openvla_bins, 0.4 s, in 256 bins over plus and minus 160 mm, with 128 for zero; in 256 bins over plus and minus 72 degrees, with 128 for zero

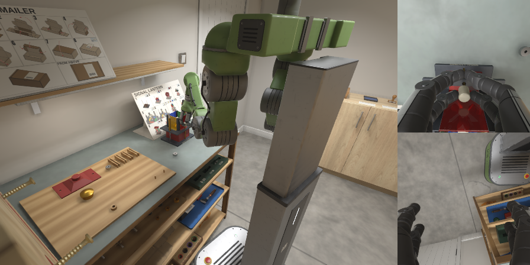R 511 -30 1232, -3 88 47, -76 29 -58, 126, tips 18 -74 147, 18 74 147, -18 74 147, -18 -74 147. L -62 -49 1169, -11 85 51, -56 37 -74, 0, tips 18 7 146, 18 -6 146, -18 -14 146, -18 17 147. Base. Camera 635, 3 -88 -48

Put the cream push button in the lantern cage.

128 128 128 128 128 128 255 128 128 128 128 128 128 128 128 128 128 128 128 128 135 131 128 128 128 0 128 128 128 128 128 128 128 128 128 128 128 128 128 128 128
